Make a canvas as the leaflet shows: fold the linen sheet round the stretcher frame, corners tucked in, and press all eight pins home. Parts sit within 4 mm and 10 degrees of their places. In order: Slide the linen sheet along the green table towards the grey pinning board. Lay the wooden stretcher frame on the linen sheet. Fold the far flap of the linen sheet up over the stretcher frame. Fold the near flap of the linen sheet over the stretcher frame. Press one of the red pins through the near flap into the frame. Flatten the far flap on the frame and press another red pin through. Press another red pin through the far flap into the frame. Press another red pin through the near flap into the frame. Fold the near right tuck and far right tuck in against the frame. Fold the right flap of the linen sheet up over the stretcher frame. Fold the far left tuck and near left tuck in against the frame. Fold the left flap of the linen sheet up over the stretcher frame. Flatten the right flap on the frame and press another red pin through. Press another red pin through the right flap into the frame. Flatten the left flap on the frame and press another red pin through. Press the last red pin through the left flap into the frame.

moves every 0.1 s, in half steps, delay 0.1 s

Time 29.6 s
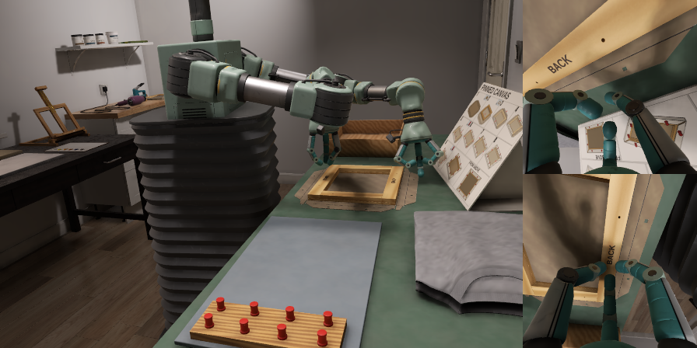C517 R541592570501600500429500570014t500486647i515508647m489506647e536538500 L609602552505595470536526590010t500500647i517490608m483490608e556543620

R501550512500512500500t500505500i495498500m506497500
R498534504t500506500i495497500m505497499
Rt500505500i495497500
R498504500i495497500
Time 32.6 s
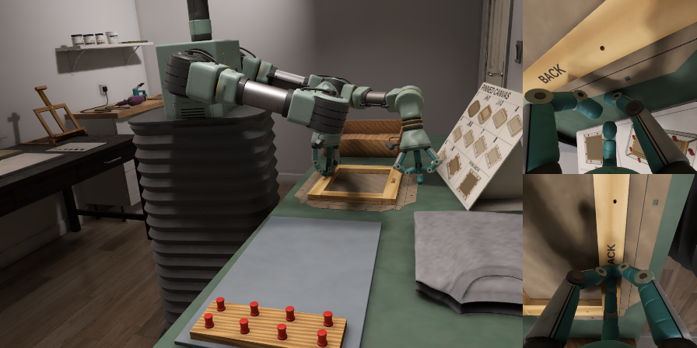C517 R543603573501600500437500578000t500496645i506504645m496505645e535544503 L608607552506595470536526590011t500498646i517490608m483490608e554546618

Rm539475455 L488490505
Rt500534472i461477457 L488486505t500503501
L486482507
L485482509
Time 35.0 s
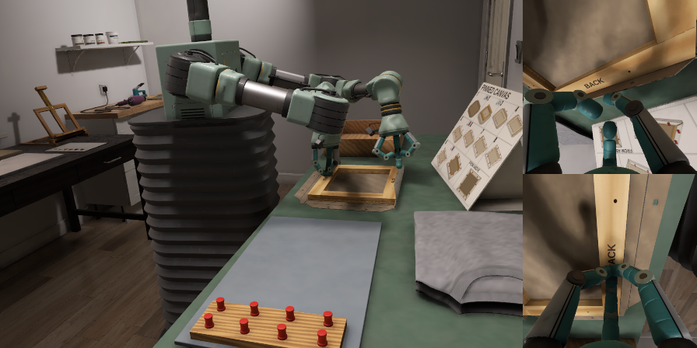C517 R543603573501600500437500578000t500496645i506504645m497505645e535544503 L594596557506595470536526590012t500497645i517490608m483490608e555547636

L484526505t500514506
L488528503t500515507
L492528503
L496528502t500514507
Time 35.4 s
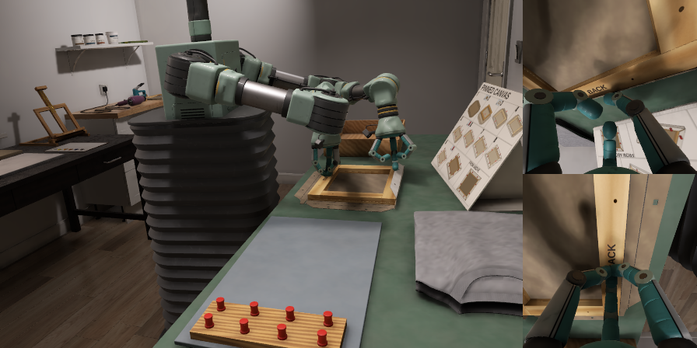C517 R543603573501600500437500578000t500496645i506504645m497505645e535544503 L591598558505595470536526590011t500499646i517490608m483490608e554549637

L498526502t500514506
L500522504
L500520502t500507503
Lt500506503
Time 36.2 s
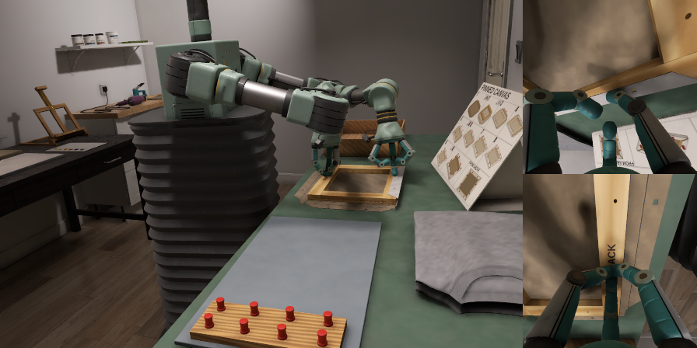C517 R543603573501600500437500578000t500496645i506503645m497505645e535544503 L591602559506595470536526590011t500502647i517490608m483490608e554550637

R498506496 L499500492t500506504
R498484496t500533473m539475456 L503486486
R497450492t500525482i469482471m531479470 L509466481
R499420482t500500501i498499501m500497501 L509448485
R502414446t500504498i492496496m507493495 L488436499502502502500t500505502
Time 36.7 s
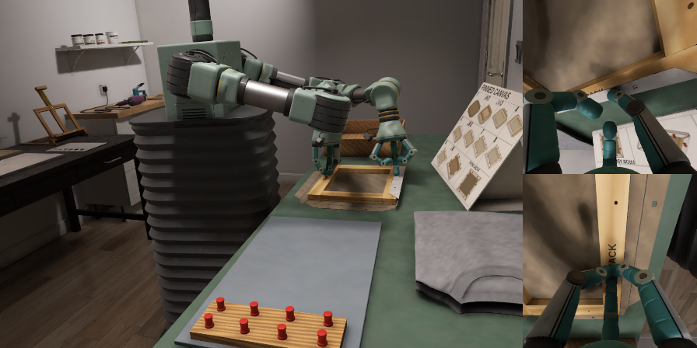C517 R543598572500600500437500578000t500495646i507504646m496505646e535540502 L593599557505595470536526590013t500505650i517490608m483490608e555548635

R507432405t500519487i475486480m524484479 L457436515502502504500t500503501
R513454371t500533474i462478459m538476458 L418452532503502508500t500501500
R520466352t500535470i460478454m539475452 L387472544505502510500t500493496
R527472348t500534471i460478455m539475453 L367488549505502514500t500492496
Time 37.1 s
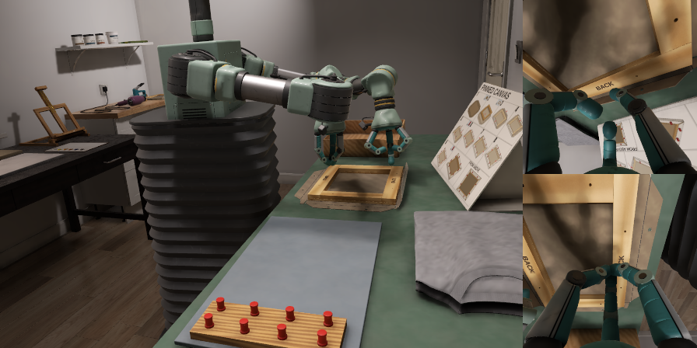C517 R545589556500600500437500578000t500495646i506502646m497504646e532533487 L584591560502596472536526590014t500506650i517490608m483490608e555544641

R540476351t500531474i462480459m536477458 L357496554505502514500
R565480367t500526479i467483468m531480467 L356498556505502516500
R592484387t500520485i473486477m526483476 L354500558505502516500t500499499
R619490423t500514490i480490485m519488484 L354500558505502516500
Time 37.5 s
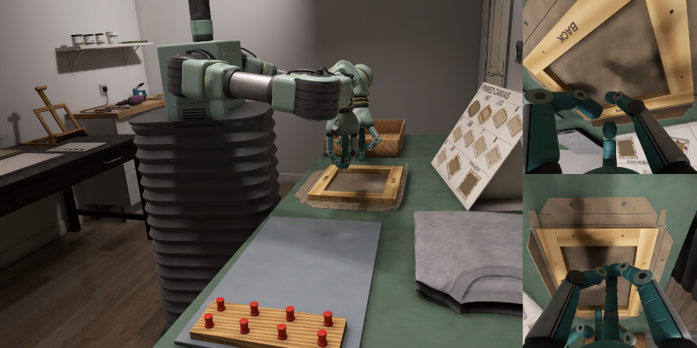C517 R552586536500600500437500578000t500496645i507503646m497505646e525529473 L565590567496596474535526590010t500500647i517490608m483490608e553546649

R636498460t500508494i487495491m511492491 L354500558505502516500
R633504515t500501498i496499497m503497497 L356500558505502514500
R621510562t500500499i498501499m501498499 L360504558505502514500
R603514601i498500499m501498499 L371520553505502514500
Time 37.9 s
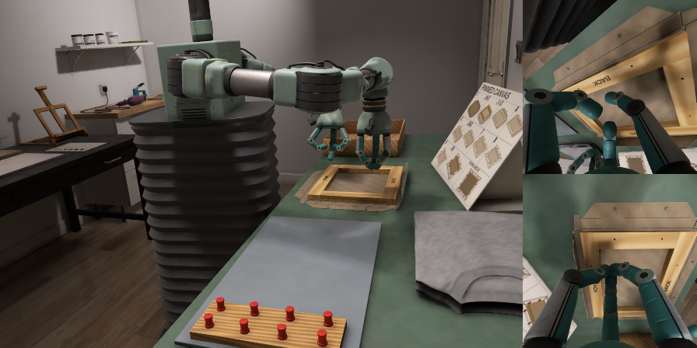C517 R574587532499600500437499578000t500492645i508503646m495505646e529525478 L540591577488597477534526590010t500500647i517490608m483490608e549551659

R589520622 L389542546505502512500
R573536619t500499501i500501501m499500501 L422558530
R557552602 L455564517
R537564570i499501501 L480548505
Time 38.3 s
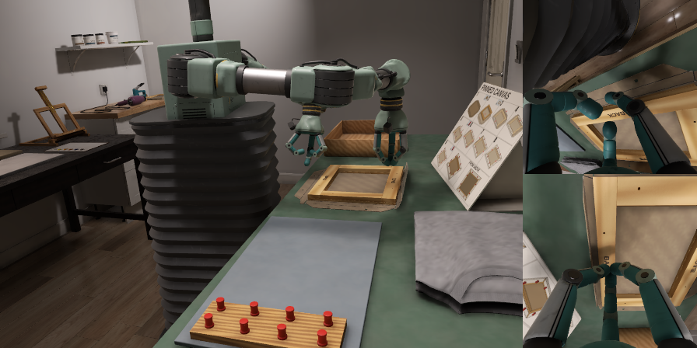C517 R586590547499600500437500578002t500491646i509504646m494505647e536526494 L527597583484596478533526591010t500500647i517490608m483490608e545556662

R521564539t500501500i498500500m501499500
R507546516t500502500i497499500
R500526504t500501500i499500500m500500499
Rt500512492i483491488m517490487
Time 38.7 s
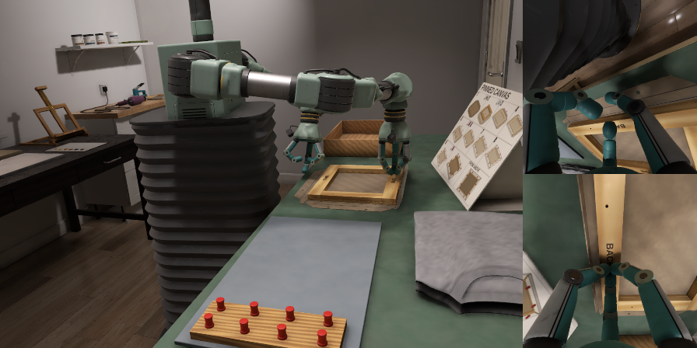C517 R590599554499600500437500578001t500492647i508504647m494505648e538532506 L525602583483596479533526591010t500500647i517490608m483490608e542560663

Rt500525481i468483470m532481469
Rt500528478i465481463m535479463
Rt500521485i472484474m528483474
Rt500514490i479488482m521487482
Rt500508495i487492490m514491490
Rt500502498i494497496m506495496
Rt500498500i500500499m500498499
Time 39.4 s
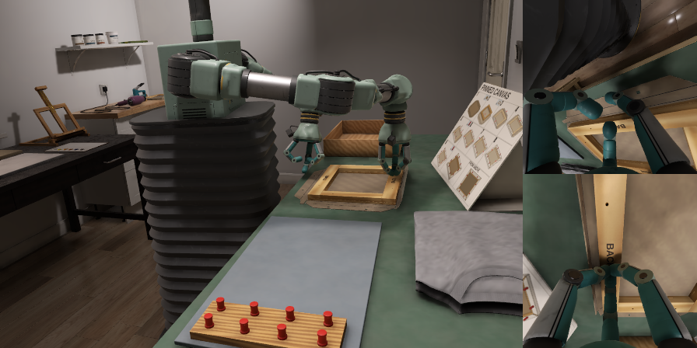C517 R590600554500600500437500578000t500493644i507503645m495504645e538533507 L525602583483596479533526591010t500500647i517490608m483490608e542560663

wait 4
L498498498
hold
Ri498499499
Ri497499499m502498499
Rt500502500 L498498498
Rm502497499
hold
hold
R498512500i497499499 L498514500
R498524500500498500500 L496528500
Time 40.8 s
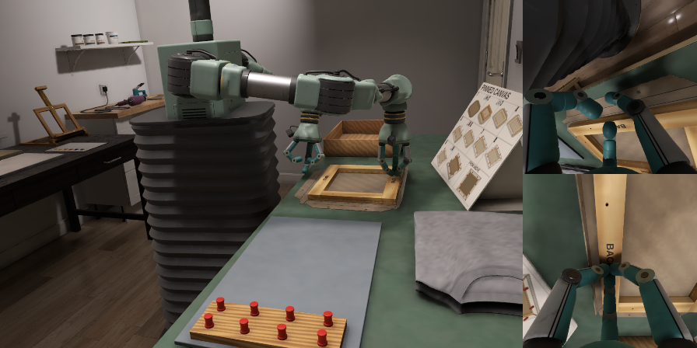C517 R590600554500600500437500578000t500491645i508503645m494503646e538533507 L526602583483596479533526591010t500500647i517490608m483490608e542560663

R498534502i496499499 L496538500
R498534500t500502499 L496536500
R496528498t500508496i489495494m510493494 L502524498
Rt500521487i473486479m526484478 L508512497
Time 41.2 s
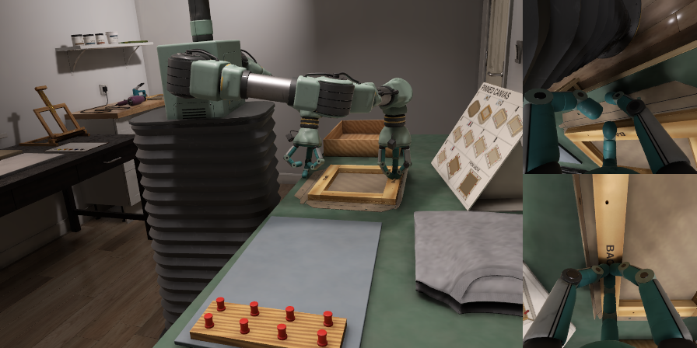C517 R590603555500600500437500577000t500491645i507503645m494503645e538534508 L525606583483596479533526591010t500500647i517490608m483490608e540562664

Rt500532476i462480461m537478460 L514504495
Rt500533474i462480458m538478457 L516500493
Rt500532475 L514494493t500504502
L512488495t500504503
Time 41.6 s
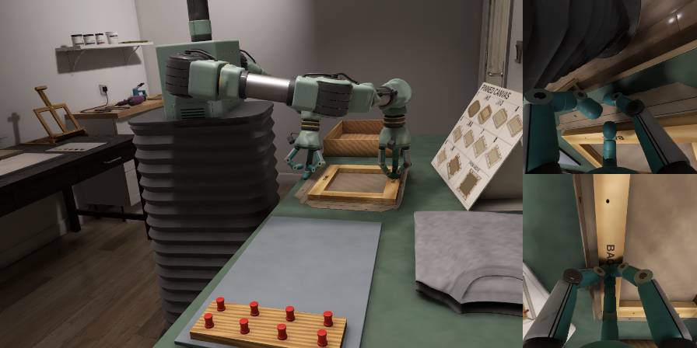C517 R590603555501600500436500577000t500494644i505502644m496502644e538535508 L526608583483596479533526591012t500497645i517490608m483490608e540563664

Ri462479459 L508484495t500505503
L510480495500498500500
Rm538478458 L512478495t500503502
L516478495
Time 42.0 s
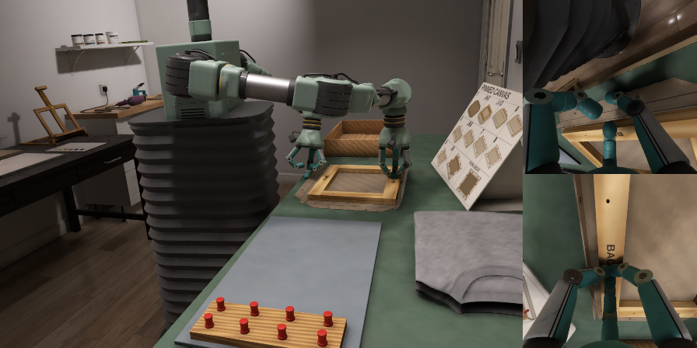C517 R590603555501600500436501577000t500494644i505502644m496503644e538535508 L527606583483596479533526591010t500500647i517490608m483490608e541562663

L520476493
L522476492
L525474490t500501500
L527474490
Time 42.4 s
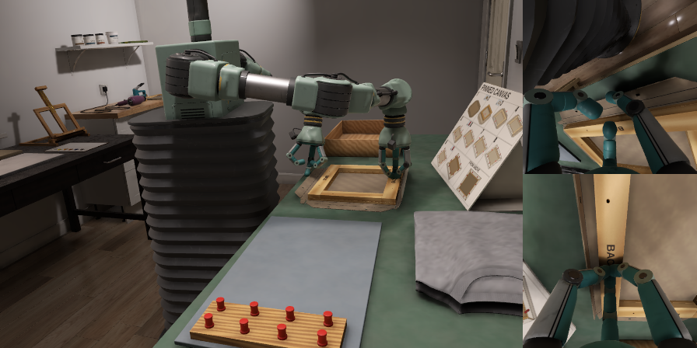C517 R590603555501600500436501577000t500494644i505502644m496502644e538535508 L528604582481596479532526591011t500501648i517490608m483490608e542561663

L531476488
L533478486t500501500
L535482485t500501500
L537484483
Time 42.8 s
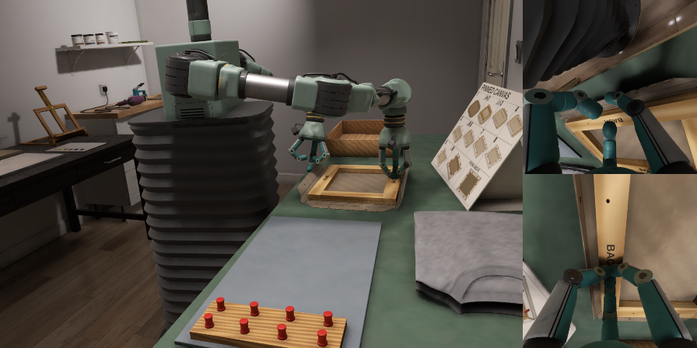C517 R590603555501600500436501577000t500494644i505502644m496502644e538535508 L530600582481596479533526591010t500499646i517490608m483490608e544558661

L533488484
L531494484
L529498484t500504503
L529500484
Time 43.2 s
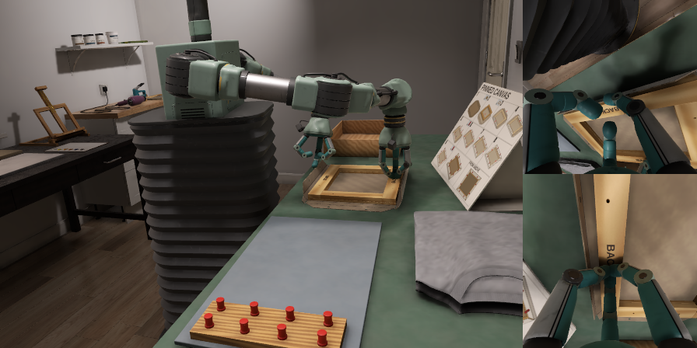C517 R590603555501600500436501577000t500494644i505502644m496503644e538535508 L534597580482596479532526591012t500497644i517490608m483490608e546556661

L527504484t500505504
L525506484t500507504
L519508489t500508505
L518504493t500506503
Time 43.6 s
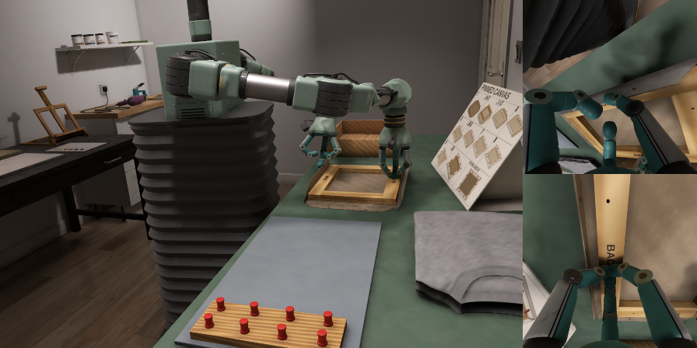C517 R590603555501600500436501577000t500494644i505502644m496503644e538535508 L539598578483596479532526591010t500500647i517490608m483490608e547555659

L516504495
L516508495
L518510493t500503502
L518512493
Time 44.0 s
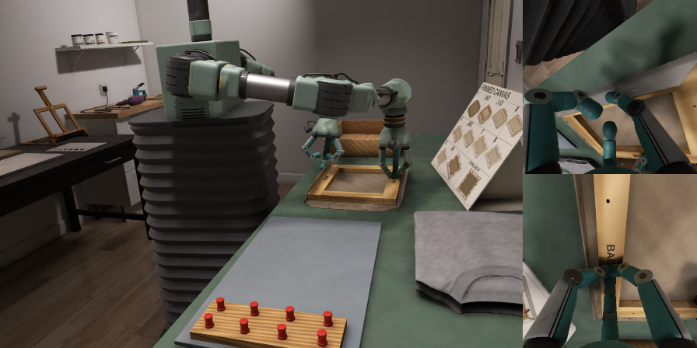C517 R590603555501600500436501577000t500494644i505502644m496503644e538535508 L540598578482596479533526591010t500501647i517490608m483490608e547555658

L516514493
L514518493
L510518495t500504502
L506520496
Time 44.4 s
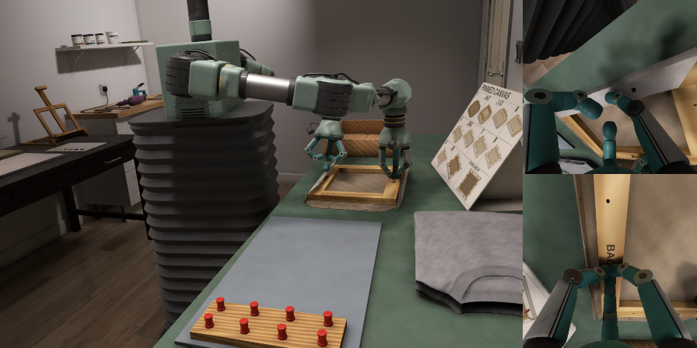C517 R590603555501600500436501577000t500494644i505502644m496503644e538535508 L542600577482596479532526591010t500500647i517490608m483490608e547556658

L504520496
L502520498
hold
hold
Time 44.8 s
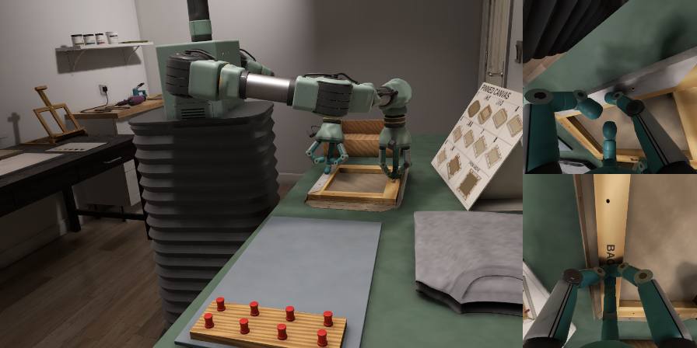C517 R590603555501600500436501577000t500494644i505502644m496503644e538535508 L543602577483596479532526591011t500499646i517490608m483490608e546557658

Lt500507503
Lt500508504
hold
Lt500508505
R494522498 Lt500509505
R494504498
R494480498t500531476i462479460m538478459 Lt500510506
R492448495t500523484i470484473m530483472
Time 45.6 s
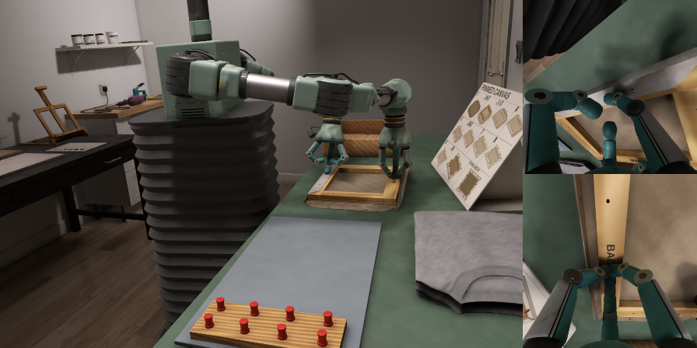C517 R590603555501600500436501577000t500494644i505502644m496503644e538535508 L543603577483596478532526591011t500498645i517490608m483490608e546557658

R487420487t500506496i489495492m510494492 Lt500511506
R465418454t500487502i510507501m488506501e491462432
R438442422500498500500t500486503i512509502m486508502e472476392 Lt500513507
R418470392500496500500t500488502i511508502m488507502 Lt500513507
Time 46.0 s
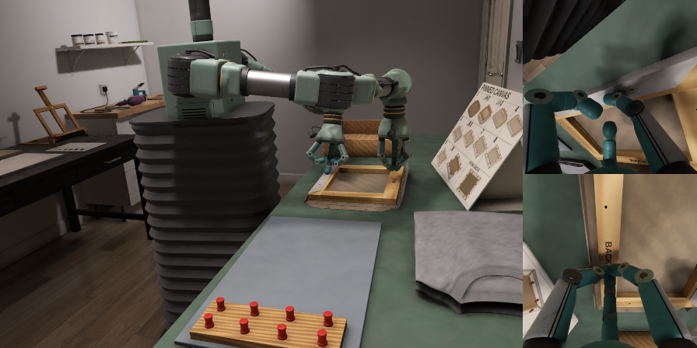C517 R588593552500600500436500577005t500488645i509504644m492504644e537529499 L543603577483596478533526591012t500497645i517490608m483490608e546557658

R407484376 Lt500513507
R405490372500494500500 Lt500514507
R403492373
R403494375500496502500 Lt500514507
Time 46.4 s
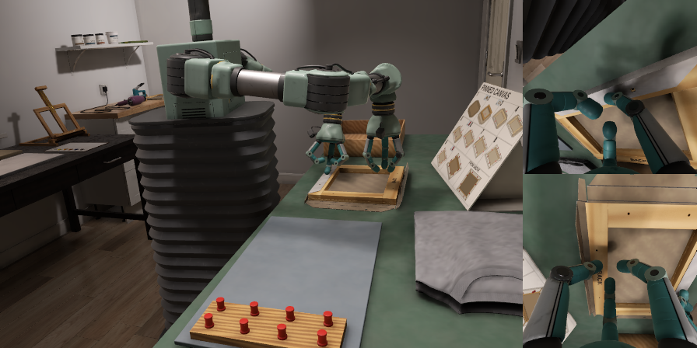C517 R576591536501600500435501576025t500479646i518510646m482510646e531528482 L543602577483596478533526591011t500498646i517490608m483490608e546557658

R403494375500496502500
R405494374500496502500
R405494374500496502500 Lt500515507
R405494374500496502500
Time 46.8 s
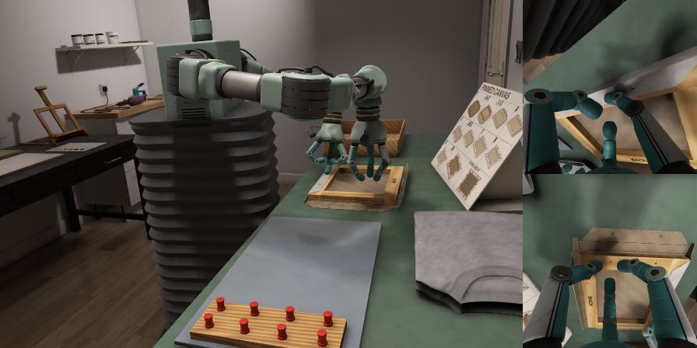C517 R562590517501600500433501574026t500479646i518511646m482510647e517527462 L543602577483596478533526591011t500499646i517490608m483490608e546557658

R403494375500496502500
R403494375500496502500 Lt500515507
R403494375500494502500
R405494374 Lt500516507
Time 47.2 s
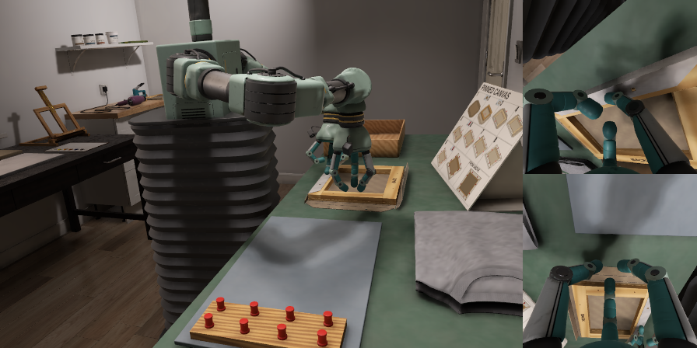C517 R545589495500600500431500573026t500479646i518511646m482510647e493525443 L543602577483596478533526591010t500499646i517490608m483490608e546557658

R405494374500496500500
R405494376498496500500
R405494376498496500500
R405492376498496500500
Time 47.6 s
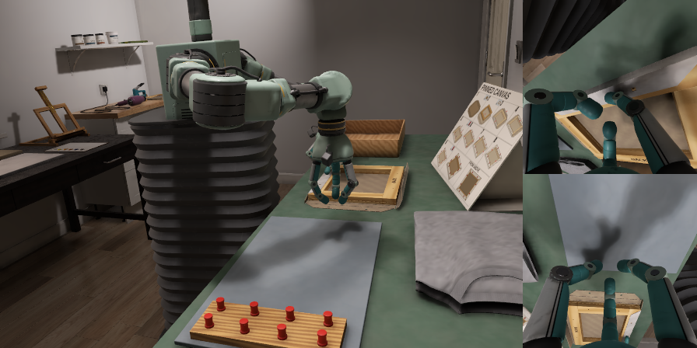C517 R533588478500600501430500571026t500479646i518511646m482510647e476522436 L543602577483596478533526591010t500500647i517490608m483490608e546557658

R405492376500496500500
R405492376500496500500
R405492376500496500500
R405492376498496500500
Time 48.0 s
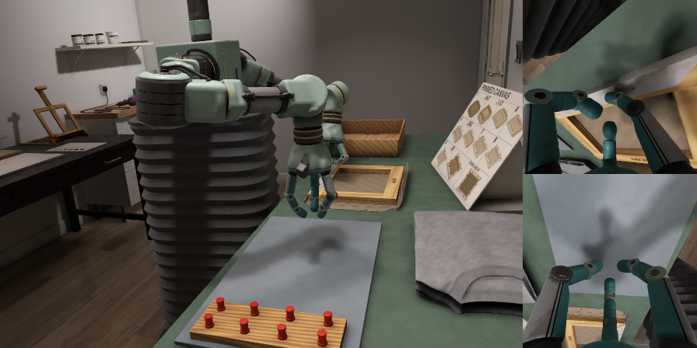C517 R518588459500600500428500570026t500479646i518511646m482510647e453519432 L543602577483596478533526591010t500500647i517490608m483490608e546557658

R405492376498496502500
R405494376498496502500
R405494376500496502500
R405492374500496500500e415486518
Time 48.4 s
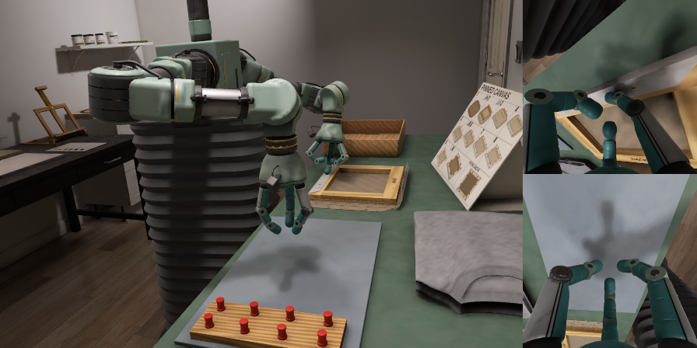C517 R502587437500600500427500568026t500479646i518511646m482510647e431515434 L543602577483596478533526591010t500500647i517490608m483490608e546557658

R405492376500494500500e425490519
R405492376e437496518
R405496378498496500500
R410508384498496500500
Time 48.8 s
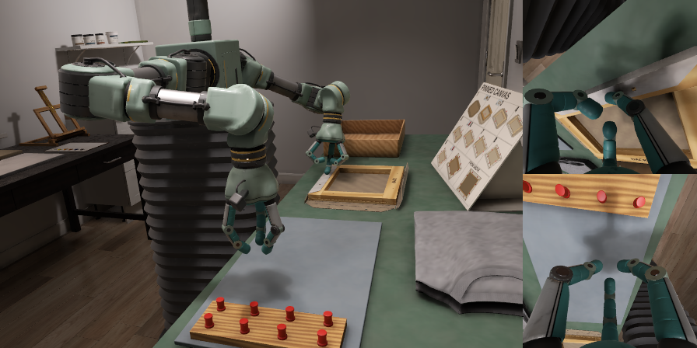C517 R489586420500600501425500566026t500479646i518511646m482510647e422514436 L543602577483596478533526591010t500500647i517490608m483490608e546557658

R419522397
R443542426
R465554456 Lt500515506
R485544481
